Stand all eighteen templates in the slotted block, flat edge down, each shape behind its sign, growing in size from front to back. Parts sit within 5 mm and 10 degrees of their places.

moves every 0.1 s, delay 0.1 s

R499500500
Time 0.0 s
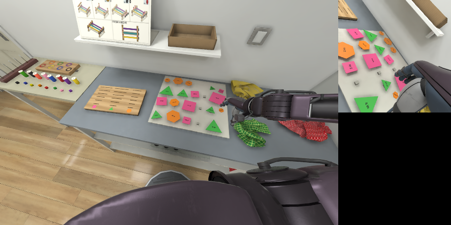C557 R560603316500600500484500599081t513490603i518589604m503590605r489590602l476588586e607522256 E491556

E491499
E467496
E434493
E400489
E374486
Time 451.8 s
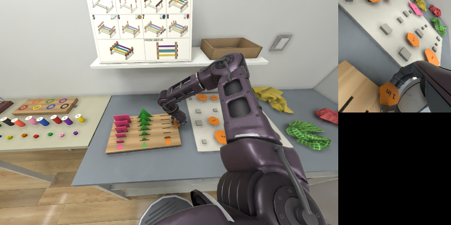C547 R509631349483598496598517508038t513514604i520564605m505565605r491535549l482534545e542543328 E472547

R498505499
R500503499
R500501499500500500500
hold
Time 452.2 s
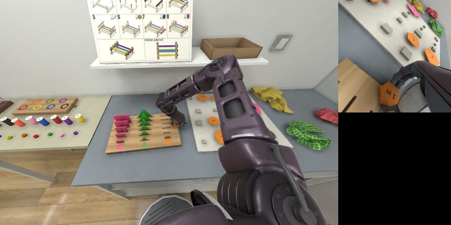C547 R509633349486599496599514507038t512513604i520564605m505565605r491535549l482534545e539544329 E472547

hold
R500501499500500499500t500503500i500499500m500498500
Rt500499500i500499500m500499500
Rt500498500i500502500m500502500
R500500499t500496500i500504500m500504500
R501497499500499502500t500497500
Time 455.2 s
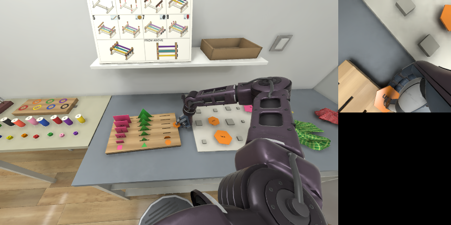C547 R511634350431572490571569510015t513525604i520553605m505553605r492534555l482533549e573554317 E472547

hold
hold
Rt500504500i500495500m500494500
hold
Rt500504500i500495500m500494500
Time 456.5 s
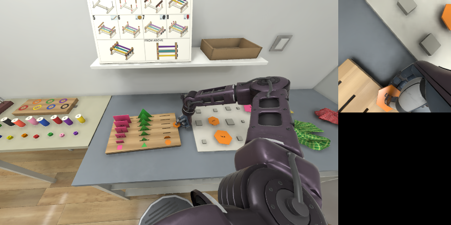C547 R510634350431572490571569510004t512529604i520546605m505545604r492534554l482533549e572554318 E472547

R500497499t501512496i499494498m499495498r500500498
R500496499t501513495i499494498m499494497r500500498l500500498
R499496499t501514495r500500498
R499495499m500494497r500500498l500500498
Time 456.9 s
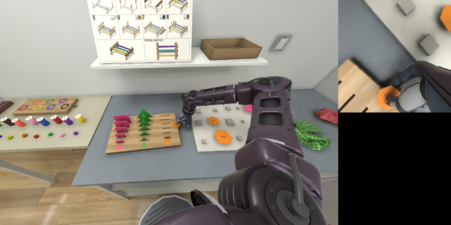C547 R511633350431572490571569510001t512531604i519544604m505544604r492534552l482533547e573554317 E472547

R499495499r500500498
R498494499r500501498l500501498
R497493499
R496491499
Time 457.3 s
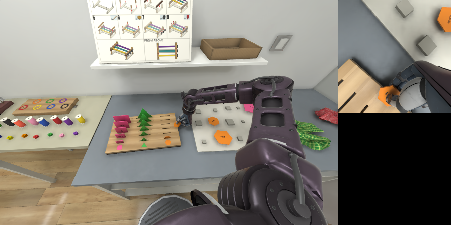C547 R510631350431572490571569510000t512532604i519544604m505543604r492534549l482533545e573553317 E472547

R496489499
R497490499i499495498r500501499l500501499
hold
hold
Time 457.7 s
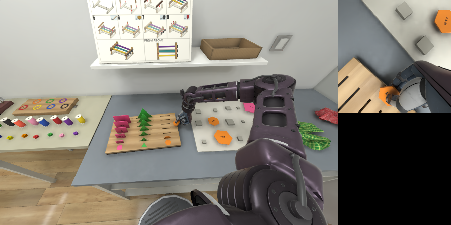C547 R509628350431572490571569510000t512532604i519544604m505543604r492535548l482534544e573552317 E472547

hold
R500497499t500510497i499496499m500497499r499501499
R500494499t500508497i499497499m500498499
Rt500506498i500498499m500499500
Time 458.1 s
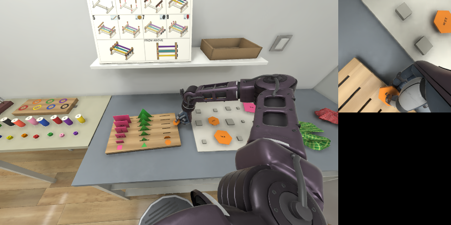C547 R509627350431572490571569510000t512532604i519544605m505543604r491536547l482535543e574552317 E472547

Rt500505498
Rt500504499i500499500r500500501
Rm500497499l501500501
R499499499t500503499i499499500m500498499
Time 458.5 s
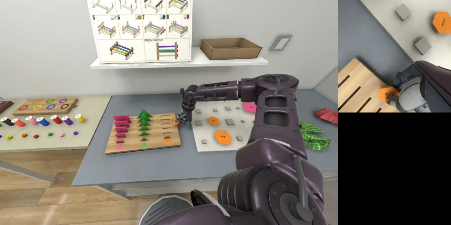C547 R509626350431572490571569510000t512532604i520544605m505544605r491536547l482535543e574552317 E472547

Rr500499502l500499502 B498497500
B494488500
B489475500
Rr500500501 B484463500
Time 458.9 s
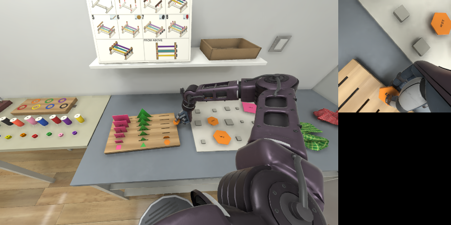C547 R510626350432572490572569510000t512531604i519544605m506544605r491535549l482534545e574552317 E472547

Rl501500501 B479454500
B476449500
B476448500
B478451500
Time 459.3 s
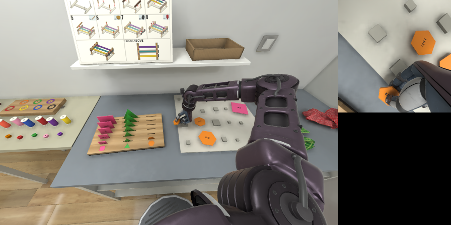C547 R510626350431572490571569510000t512531604i519544605m506544605r491535550l482534546e571552316 E472547

B481458500
B486468500
B491481500
hold
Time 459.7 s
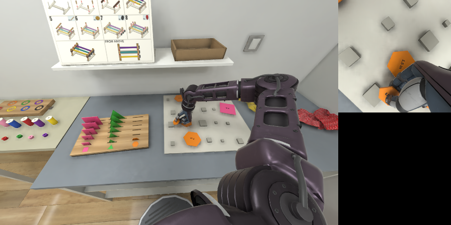C547 R508626349431572490571570510000t512531604i519544605m506544605r491535550l482534546e571552317 E472547

hold
hold
hold
hold
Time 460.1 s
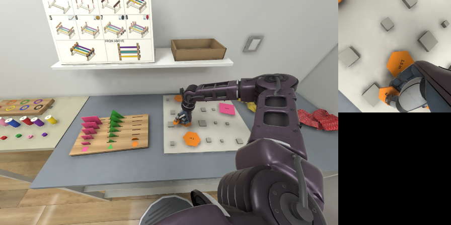C547 R509626350432572490572569510000t512531604i519544605m506544605r491535550l482534546e574552317 E472547

hold
hold
hold
R496499499500497499500
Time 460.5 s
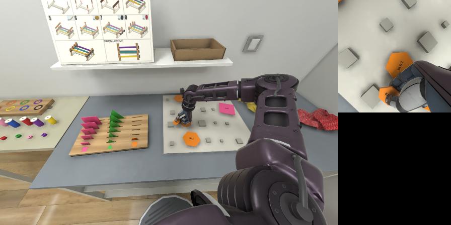C547 R509626350431572490571569510000t512531604i519544605m506544605r491535550l482534546e574552317 E472547

R492498498501494498500
R485496497501490497500
R480494497501486496500
R476493496502483495500
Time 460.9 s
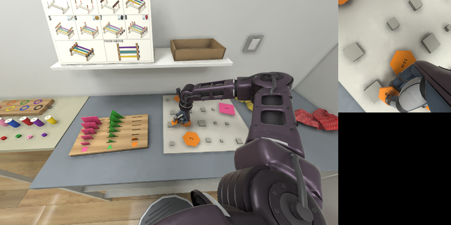C547 R505625349435574484572567518000t512531604i519544605m506544605r491535550l482534546e571551318 E472547

R474493496503481495500
R472493495503480495500
R472494495503480495500
R472495494503480496500
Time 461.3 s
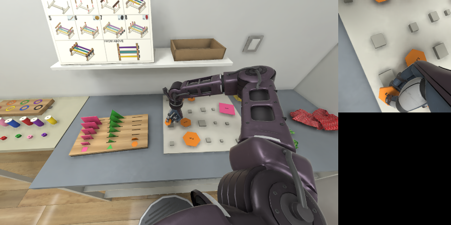C547 R496623347446579471569561539000t512531604i519544605m506544605r491535550l482534546e562549323 E472547

R472496494504480496500
R473497494504480496500e471493508
R473498495505480496500
R472498494505480497500
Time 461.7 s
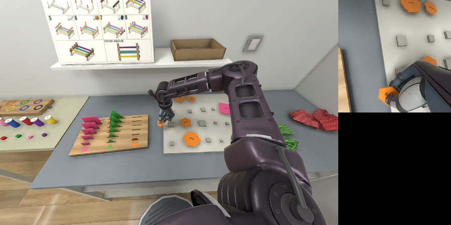C547 R486622345461584462559555560000t512531604i519544605m506544605r491535550l482534546e550547327 E472547

R472498494505480497500
R472498494505480497500
R472499494505480498500
R472500493506480498500
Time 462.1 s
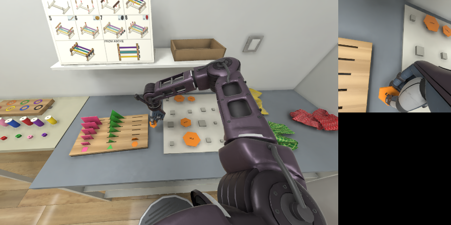C547 R475621343476588459542548577000t512531604i519544605m506544605r491535550l482534546e539546329 E472547

R473501493506480499500
R473503493506480499500
R473504493506480499500
R473506493506480500500
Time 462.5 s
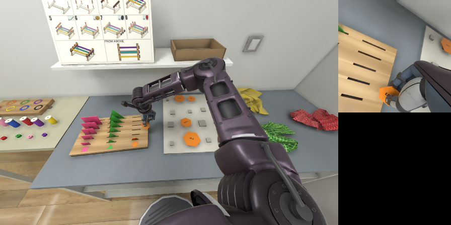C547 R465622340489591461519541589000t512531604i519544605m506544605r491535550l482534546e529546329 E472547

R473507493506480500500
R475508493505482501500
R478507494505484501500
R485507495503489501500
